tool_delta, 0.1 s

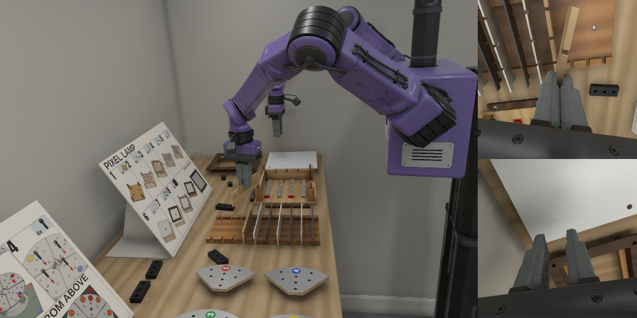R 128 401 1441, 0 100 0, -33 0 -94, 23. L -16 398 935, 0 100 0, -88 0 47, 5. Base. Camera 531, -3 33 94, 100 8 0

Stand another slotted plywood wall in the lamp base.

R500500500 L437481498501500556495 B500500500
